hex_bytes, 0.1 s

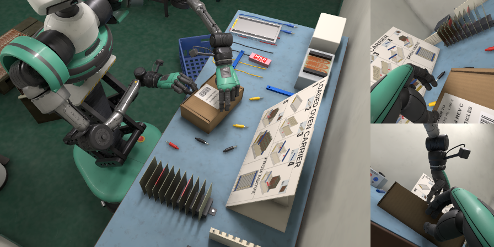R 2 918 792, 79 50 -36, 45 -87 -21, 14, tips 15 33 124, 24 61 125, 7 61 125, -10 40 66, -22 39 59. L 111 868 689, 5 96 -26, -11 26 96, 44, tips 3 -14 123, 24 -73 126, 7 -73 125, -10 -41 66, -21 -40 60. Base. Camera 961, -2 82 57, 100 3 0

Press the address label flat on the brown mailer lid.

8037F880B800800800DA880080080080080080080080080080080080080080080083D84C7F08008008009258197EB7FD800800800800800800800800800800800800800800800
